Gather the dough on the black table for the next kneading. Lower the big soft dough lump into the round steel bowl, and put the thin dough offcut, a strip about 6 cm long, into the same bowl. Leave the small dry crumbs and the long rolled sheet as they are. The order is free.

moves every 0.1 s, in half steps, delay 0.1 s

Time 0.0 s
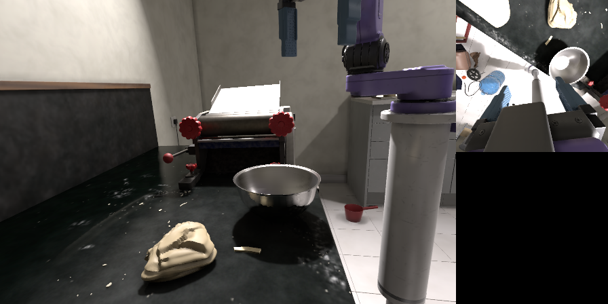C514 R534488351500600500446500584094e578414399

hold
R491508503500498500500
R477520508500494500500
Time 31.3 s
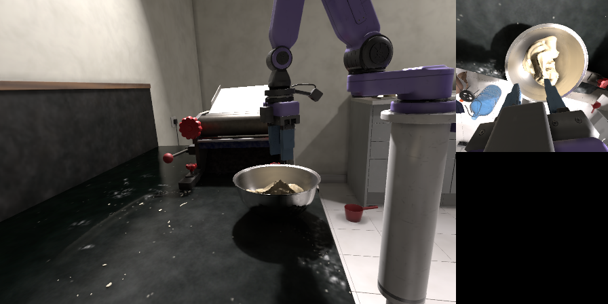C514 R530538397500600500473500596078e556419400

R500444500500500500515
R500462500
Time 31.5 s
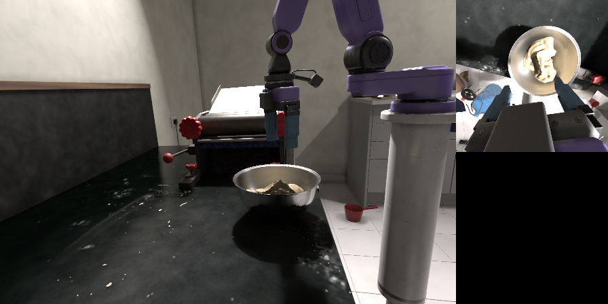C514 R530532397500600500473500596093e564416400

R500480500
hold
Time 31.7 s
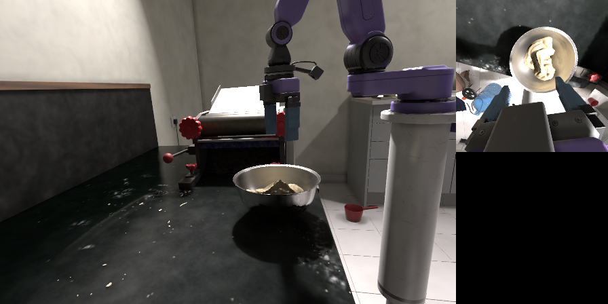C514 R530529397500600500473500596093e567415401

hold
hold
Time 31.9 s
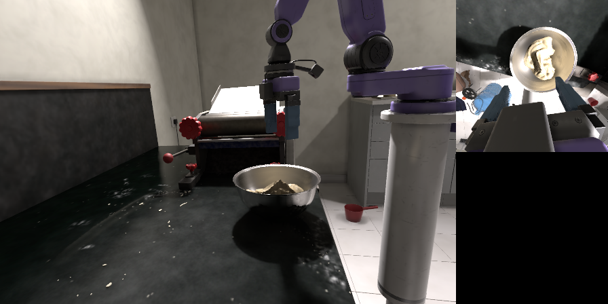C514 R530529397500600500473500596093e567415401

hold
hold
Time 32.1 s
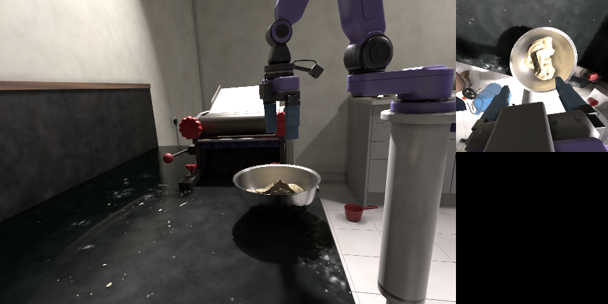C514 R530529397500600500473500596093e567415401

hold
hold
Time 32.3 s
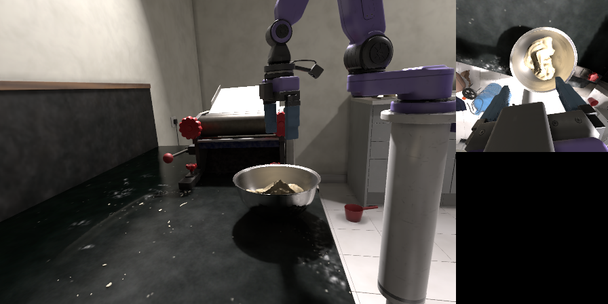C514 R530529397500600500473500596093e567415401

hold
hold
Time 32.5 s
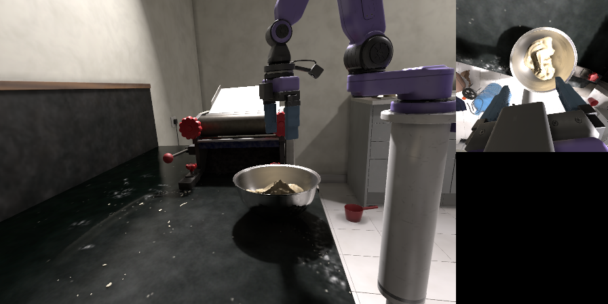C514 R530529397500600500473500596093e567415401

done
